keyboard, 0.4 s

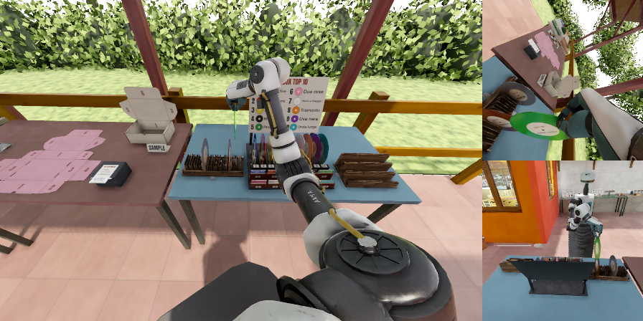R -21 311 615, -10 88 46, -98 -17 12, 0, tips 15 43 124, 16 53 126, 7 45 63, -10 43 56, -22 42 51. Base. Head -32 43. Camera 680, 1 70 71, 100 -1 0

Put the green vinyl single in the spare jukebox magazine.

> d97 w8 i1
